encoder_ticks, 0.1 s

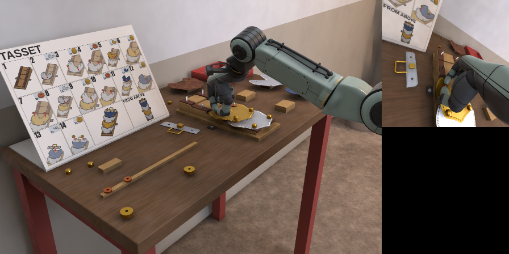R joints -13 9 101 -20 -79 32, 628 70 834, 0 0 -100, 93 -36 0, 3, tips 22 39 129, 25 69 131, 8 53 78, -13 51 69. Torso joints 660. Base. Camera -92 782 1277, 69 -58 -43, -65 -76 -1
1903,2153,3199,1821,1151,2416,3,22,39,129,25,69,131,8,53,78,-13,51,69,660,0,0,2048

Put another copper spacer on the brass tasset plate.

1903,2153,3199,1821,1151,2416,5,22,38,129,25,70,131,8,53,79,-13,50,70,660,0,0,2048
